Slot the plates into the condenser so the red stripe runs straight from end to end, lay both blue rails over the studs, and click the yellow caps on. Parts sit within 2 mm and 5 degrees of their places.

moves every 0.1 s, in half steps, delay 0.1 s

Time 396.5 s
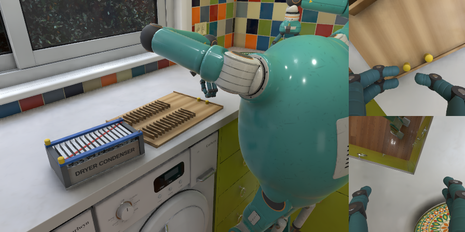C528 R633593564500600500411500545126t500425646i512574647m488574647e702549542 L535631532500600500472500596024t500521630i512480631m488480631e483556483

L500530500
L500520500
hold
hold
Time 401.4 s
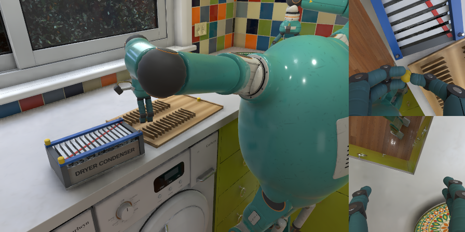C528 R633592564500600500411500545126t500425646i512574647m488574647e702549542 L473612440501600501472500596006t500513628i512490631m488490630e493550370

L481508474
L491502488
hold
hold
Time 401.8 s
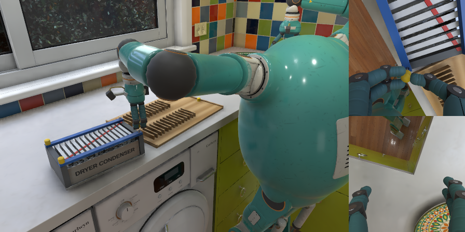C528 R633593564500600500411500545126t500425646i512574647m488574647e702549542 L469613435501600500472500596006t500513628i512490631m488490630e497550367

L499506504492500500500
L499512504484500500500t500496499m500505497
L499512504487500499500
L500510502
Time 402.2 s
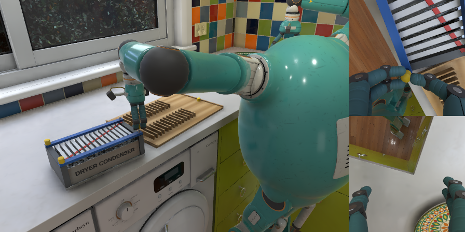C528 R633593564500600500411500545126t500425646i512574647m488574647e702549542 L469615435501600493472507596006t500513629i512490631m488490630e494549369

L500508500
L501508498
L500508498
L500508500
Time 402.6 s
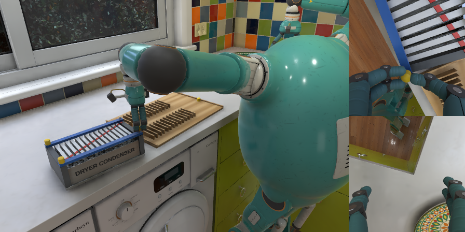C528 R633592564500600500411500545126t500425646i512574647m488574647e702549542 L469616435501600492472508596006t500513629i512490631m488490630e493549370

hold
hold
hold
L500504500t500492496i500509494m500508495
L500508500t500488493i500512492m500511493
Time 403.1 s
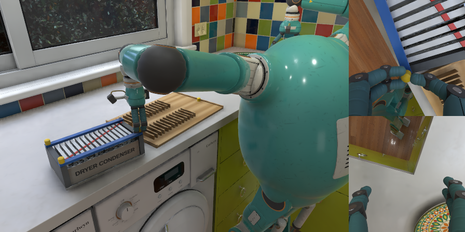C528 R633593564500600500411500545126t500425646i512574647m488574647e702549542 L469617435501600492472508596006t500513629i512490631m488490630e493549371

L500510500t500487493i500513492m500512493
L500510500t500488494i500512493
L500514500t500487493i500514492
L500518500
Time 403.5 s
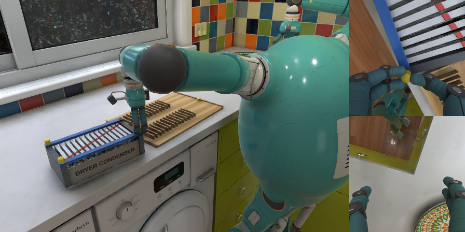C528 R633593564500600500411500545126t500425646i512574647m488574647e702549542 L469618435501600493472507596006t500513628i512490630m488490630e493548371

L500522500t500486491i500513493
L500524500t500486492
L500524500
hold
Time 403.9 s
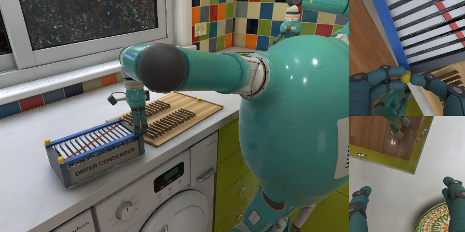C528 R633593564500600500411500545126t500425646i512574647m488574647e702549542 L469619435500600493472507596006t500513627i512489629m488490629e493548371

hold
L500510500
L500500500e498506500
L500496500e500506498
L500494500500500500500e500502498
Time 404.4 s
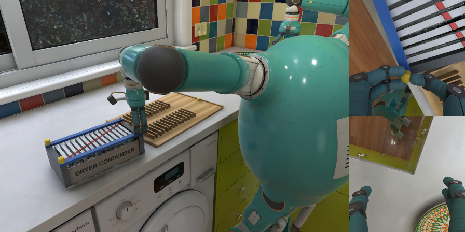C528 R633593564500600500411500545126t500425646i512574647m488574647e702550542 L469618435501600492472508596005t500512628i512489630m488490630e493549371

L500494500
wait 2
L500498500t500493496i500507496m500507496
Lt500500499i500501500m500501500
Lt500502500i500498500m500498500
L500500500t500503500i500497500m500497500
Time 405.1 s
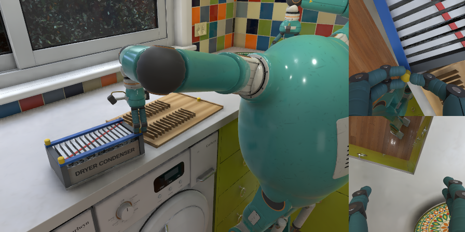C528 R633592564500600500411500545126t500425646i512574647m488574647e702549542 L469618435501600492472508596006t500513629i512490631m488490631e493549371

Lt500503500i500496500m500496500
Lt500505500i500494499m500493499
Lt500503500
L500496500i500497499m500497499
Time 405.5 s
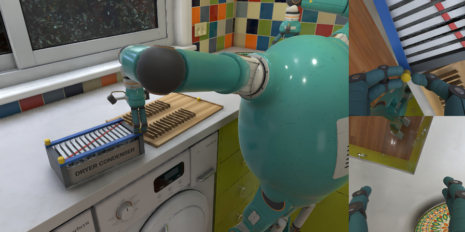C528 R633592564500600500411500545126t500425646i512574647m488574647e702549542 L469618435501600492472508596014t500517629i512486631m488486631e493549371

L500488500i500499500
L500476500504500501500t500503500i500497500m500498500
L500464498509500502500
L506464507511500502500m500498500
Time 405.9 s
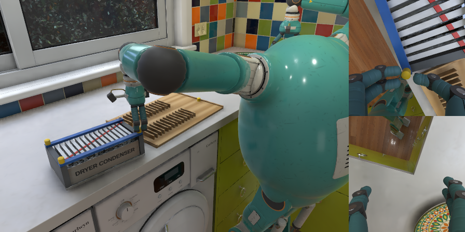C528 R633593564500600500411500545126t500425646i512574647m488574647e702549542 L469615436501600493472506596019t500519629i512482631m488482631e493549370

L515474527508500500500
L527486551506500499500
L541494577502500500500
L551498591e432496568
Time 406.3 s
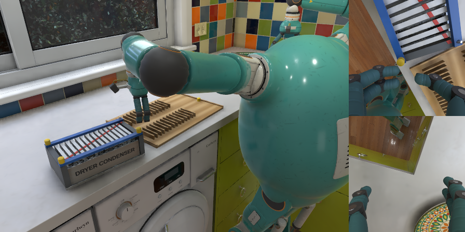C528 R633592564500600500411500545126t500425646i512574647m488574647e702549542 L472609441500600500472500596024t500521629i512480631m488480631e493549370

L553500594
L552500595
L552500597
L554502596
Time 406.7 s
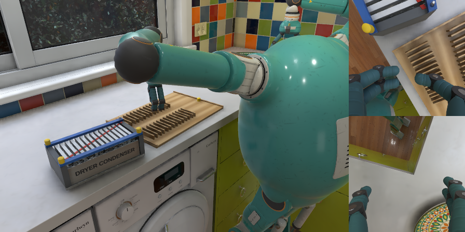C528 R633592564500600500411500545126t500425646i512574647m488574647e702549542 L483609461500600499472501596024t500521629i512480631m488480631e478547388

L553502594
L551500595
L551500595e476492623
L551500595
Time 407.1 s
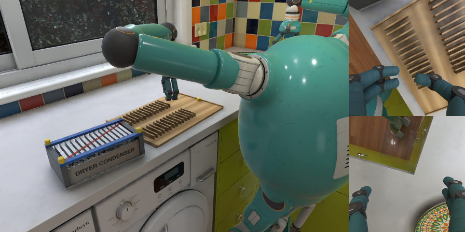C528 R633592564500600500411500545126t500425646i512574647m488574647e702549542 L495609482500600499472501596024t500521629i512480631m488480631e467546414

L551500595
L553504594
L553510594
L551514595
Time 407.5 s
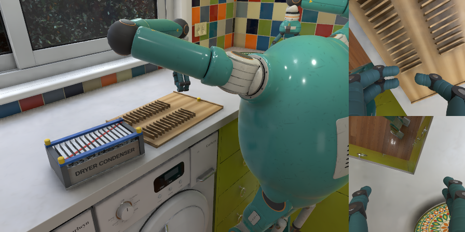C528 R633592564500600500411500545126t500425646i512574647m488574647e702549542 L506609503500600499472501596024t500521629i512480631m488480631e466546441

L551520593e531506604
L551528591e538510600
L550534589e541516593
L546538581
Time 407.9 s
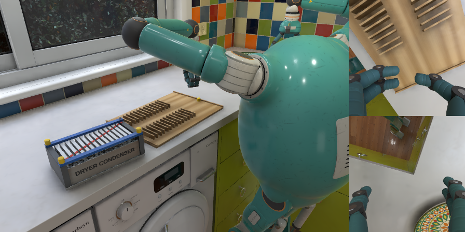C528 R633592564500600500411500545126t500425646i512574647m488574647e702549542 L517613523500600499472501596024t500521629i512480631m488480631e473547465

L538536571
L530530555
L519522535
L511512518
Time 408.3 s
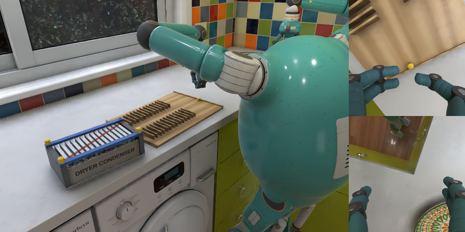C528 R633593564500600500411500545126t500425646i512574647m488574647e702549542 L525621539500600499472501596024t500521629i512480631m488480631e481552481

hold
hold
hold
L500514500
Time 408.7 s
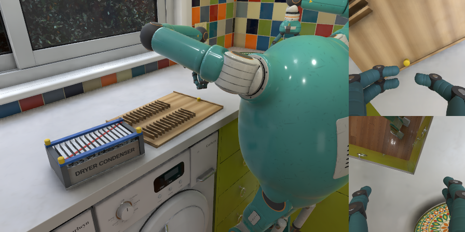C528 R633593564500600500411500545126t500425646i512574647m488574647e702549542 L527623541500600499472501596024t500521629i512480631m488480631e483554483

L500532500
L500546500
L500552498
L500550498
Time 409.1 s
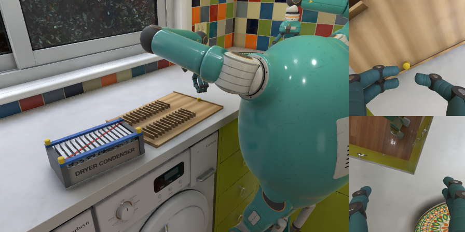C528 R633593564500600500411500545126t500425646i512574647m488574647e702549542 L527628541500600500472501596024t500521629i512480631m488480631e483557484

L500540500
L500528500
L500516500
L500508500
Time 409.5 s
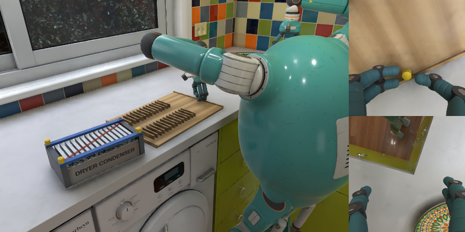C528 R633593564500600500411500545126t500425646i512574647m488574647e702549542 L527637541500600499472501596024t500521629i512480631m488480631e482562485

hold
Lt500500501
Lt500494501i500505500m500505500
hold
Li500505500m500505500
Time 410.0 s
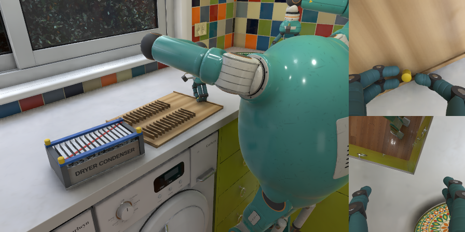C528 R633593564500600500411500545126t500425646i512574647m488574647e702549542 L527638541500600500472500596022t500520629i512481631m488481631e482562485

Lt500497500i500505500m500505500
Lt500498500i500505500m500501500
Lt500498500i500505500
Lt500497501i500505500
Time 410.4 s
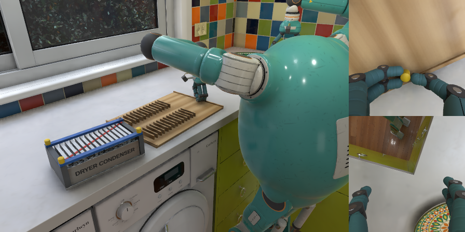C528 R633593564500600500411500545126t500425646i512574647m488574647e702549542 L527638541500600500472500596011t500514629i512487631m488486631e482562485

Lt500501500i500501499m500502499
Lt500499498i500502498m500504498
Lt500497497i500504497m500506497
Lt500495497
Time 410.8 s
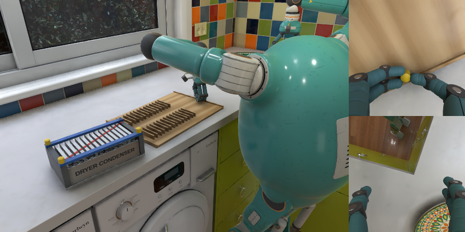C528 R633593564500600500411500545126t500425646i512574647m488574647e702549542 L527638541500600500472500596009t500514629i512489631m488486631e482562485

Lt500497499i500503499m500503499
Li500503499
hold
Lt500497499i500504498
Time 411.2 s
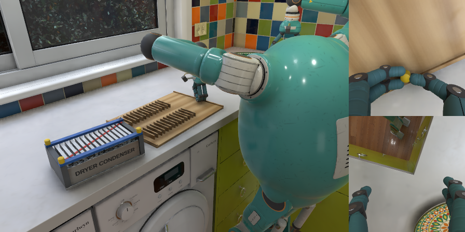C528 R633593564500600500411500545126t500425646i512574647m488574647e702549542 L527638541500600500472500596007t500513628i512490630m488488630e482562485

L500494500
L500484500
L498468500
L498450500
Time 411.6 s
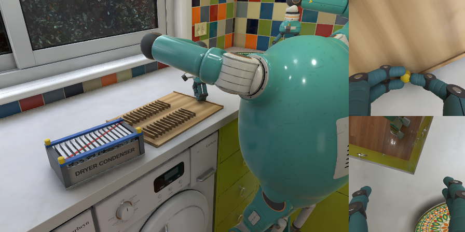C528 R633593564500600500411500545126t500425646i512574647m488574647e702549542 L527637541500600500472500596006t500513628i512490630m488488630e482561484

L497430495
L489412488
L475414473
L456430453e471456439
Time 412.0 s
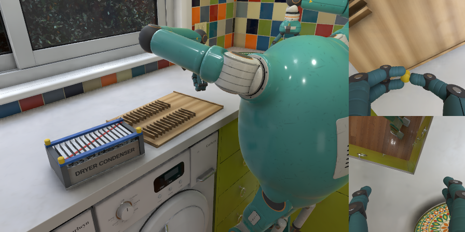C528 R633593564500600500411500545126t500425646i512574647m488574647e702549542 L525622540500600500472500596006t500513628i512490630m488488630e481554481

L440454438500500500500
L432476430
L428498425
L426500425
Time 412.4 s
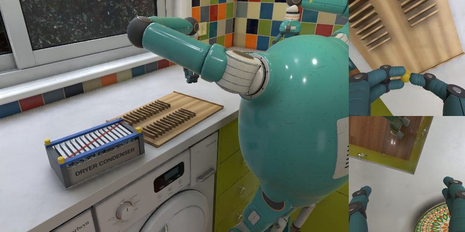C528 R633593564500600500411500545126t500425646i512574647m488574647e702549542 L514611527500600500472500596006t500513628i512490630m488488630e473547465

L426500425
L428500425
L428500425
L428498425
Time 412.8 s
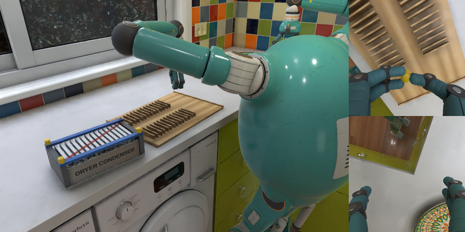C528 R633593564500600500411500545126t500425646i512574647m488574647e702549542 L498612511500600500472500596006t500513628i512490630m488488630e466548444

L428500425
L426500425
L426500425
L428500425
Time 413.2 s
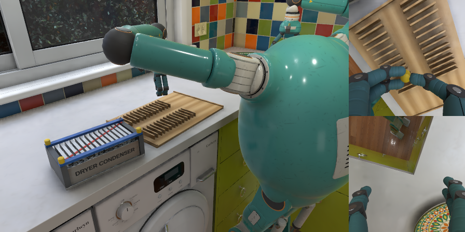C528 R633593564500600500411500545126t500425646i512574647m488574647e702549542 L482611494500600500472500596006t500513628i512490630m488488630e465549422

L428500425
L428500425
L428500425
L431502428
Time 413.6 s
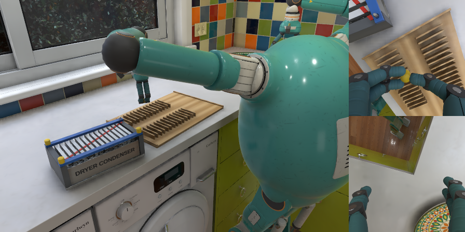C528 R633593564500600500411500545126t500425646i512574647m488574647e702549542 L467611478500600500472500596006t500513628i512490630m488488630e470548404

L437504435
L448508447
L462510462
L475508475
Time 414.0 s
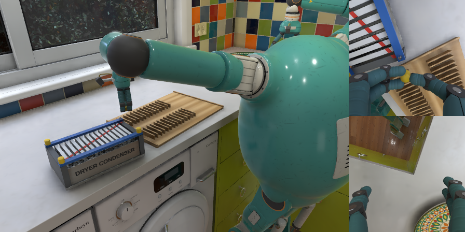C528 R633593564500600500411500545126t500425646i512574647m488574647e702549542 L454612463500600500472500596006t500513628i512490630m488488630e475547393

L487504487
hold
hold
hold
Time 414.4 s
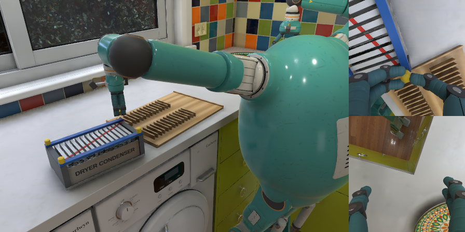C528 R633593564500600500411500545126t500425646i512574647m488574647e702549542 L450613460500600500472500596006t500513628i512490630m488488630e476547391

hold
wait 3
L500504502496500499500
L499508502492500500500i500505498m500502501
L498510500
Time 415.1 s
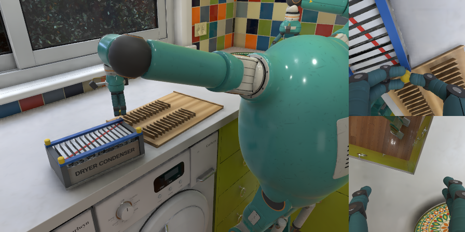C528 R633592564500600500411500545126t500425646i512574647m488574647e702549542 L450614460500600498472502596006t500513628i512490630m488488630e475547392

L500510500496500501500
L500508498
L500508500500500500500t500496498i500505497m500503498
L500508500
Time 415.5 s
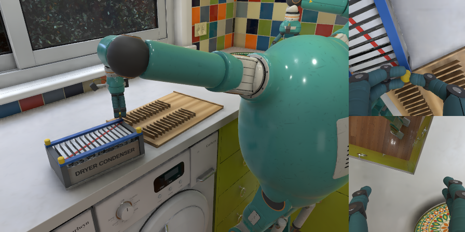C528 R633593564500600500411500545126t500425646i512574647m488574647e702549542 L450616460500600495472504596006t500513628i512490631m488489631e474548393

L500508500
hold
L500502500
hold
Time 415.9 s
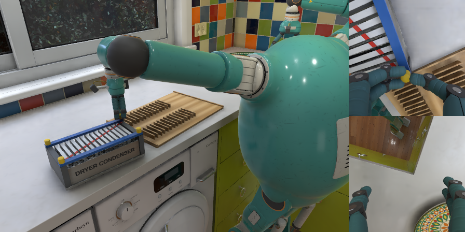C528 R633593564500600500411500545126t500425646i512574647m488574647e702549542 L450617460500600496472504596006t500513628i512491630m488489631e474548393

hold
L500504500t500495498m500503499
L500508500t500492496i500508495m500506497
L500510500t500490495i500509495m500508497
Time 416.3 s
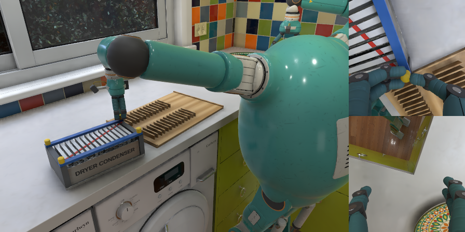C528 R633593564500600500411500545126t500425646i512574647m488574647e702549542 L450618460500600496472504596005t500512628i512491630m488489631e474548393

L500512500t500490495i500510495m500508496
L500516500t500489494i500511494m500510495
L500518500t500488493i500511494m500511495
L500522498t500487493i500511494m500512494
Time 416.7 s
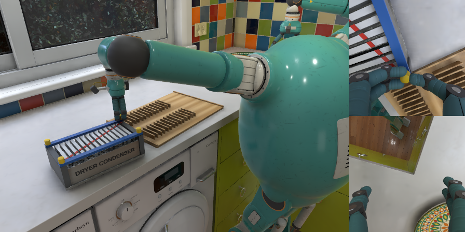C528 R633593564500600500411500545126t500425646i512574647m488574647e702549542 L450618460499600496472503596004t500512628i512492629m488489630e474548393

L500524498
Li500511495m500513494
hold
hold
L500510498
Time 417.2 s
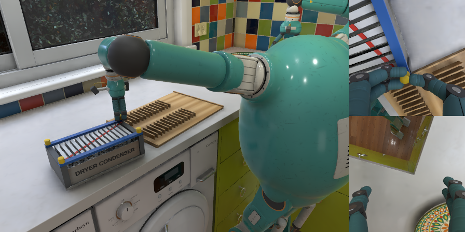C528 R633593564500600500411500545126t500425646i512574647m488574647e702549542 L450619460499600496472503596004t500511627i512492628m488488630e474548394

L500502498
L500496498
L500494500
Lt500489493i500510494m500512493
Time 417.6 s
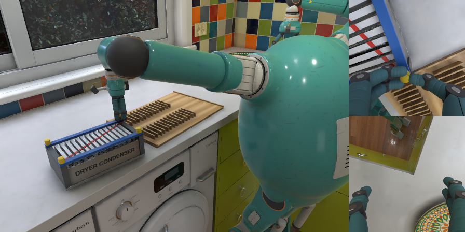C528 R633593564500600500411500545126t500425646i512574647m488574647e702549542 L450618460500600496472504596004t500511628i512492630m488488631e474548394

Lt500488492m500513492
Lt500487491i500511493
hold
Lt500490494i500508495m500510494
L500498500t500497498i500503498m500504498
L500500500t500501500i500499500m500499500
Lt500502500i500498500m500498500
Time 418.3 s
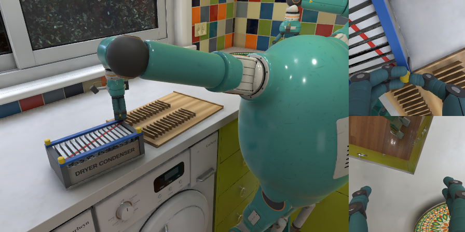C528 R633592564500600500411500545126t500425646i512574647m488574647e702549542 L450618460500600496472504596004t500511628i512492630m488488631e474548393

Lt500503500i500497500m500496500
Lt500504500i500497499m500495500
Lt500505500i500493499m500495499
Li500492500
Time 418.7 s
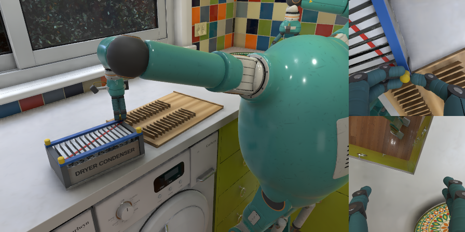C528 R633592564500600500411500545126t500425646i512574647m488574647e702549542 L450618460500600496472504596011t500515629i512489630m488485631e474548394

L500496500t500502501m500499500
L500484498i500498501
L500468498502500500500t500507501i500494500m500494500
L500452500504500499500t500514502i500486501m500486500
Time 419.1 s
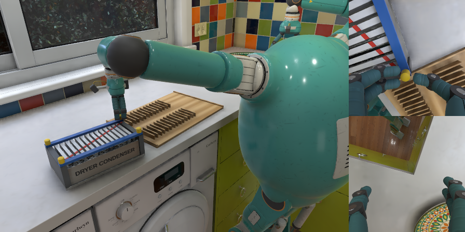C528 R633593564500600500411500545126t500425646i512574647m488574647e702549542 L450616460500600496472504596020t500518629i512482630m488482631e474548393

L508436498504500501500t500518507i500478512m500478512
L524424490504500501500t500523515i500478515m500478515
L539422484504500499500t500526513i500477512m500477512
L551428482t500528508i500475506m500475506
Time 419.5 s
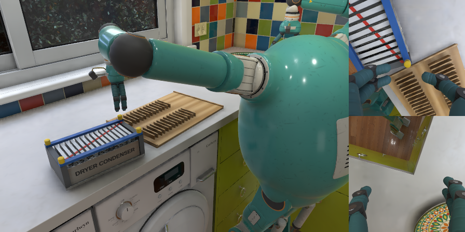C528 R633593564500600500411500545126t500425646i512574647m488574647e702549542 L452603459499600499472501596059t500537638i512461641m488461641e477546390

L553440481t500528502i500476502m500475502
L547450482i500484501m500483501
L534462488i500489499m500489499
L523476492i500494499m500494499
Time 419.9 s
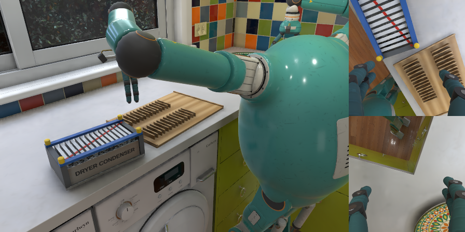C528 R633593564500600500411500545126t500425646i512574647m488574647e702549542 L463590455500600500472500596123t500572646i512432647m488432647e481545384

L514488497t500501500
Li500498500
hold
hold
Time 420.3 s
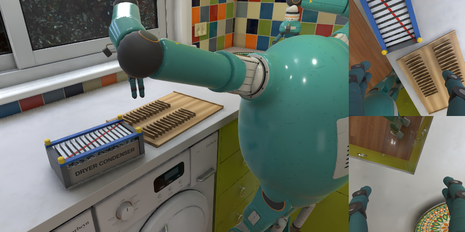C528 R633593564500600500411500545126t500425646i512574647m488574647e702549542 L466586454500600500472500596126t500575645i512426646m488426646e482545384

hold
hold
hold
hold
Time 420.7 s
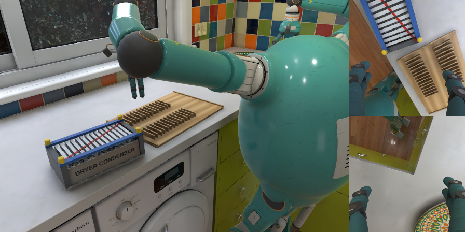C528 R633593564500600500411500545126t500425646i512574647m488574647e702549542 L466586454500600500472500596126t500575645i512426647m488426646e482545384

hold
hold
hold
hold
